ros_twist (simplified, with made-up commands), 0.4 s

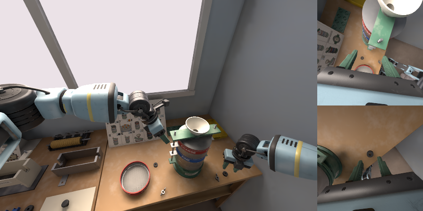R 408 -381 75, 1 0 -100, -31 -95 -1, 42. L 450 -19 295, 12 -43 -90, -95 -32 3, 73. Base. Camera 106 1 695, 82 1 -57, 1 -100 0

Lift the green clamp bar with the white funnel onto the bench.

right_twist: {linear: {x: 0.000, y: 0.000, z: 0.000}, angular: {x: 0.00, y: 0.00, z: 0.00}}
right_gripper: {position: 0.042}
left_twist: {linear: {x: 0.024, y: -0.205, z: 0.048}, angular: {x: -0.39, y: -0.15, z: -0.19}}
left_gripper: {position: 0.073}
cmd_vel: {linear: {x: 0.000, y: 0.000}, angular: {z: 0.000}}
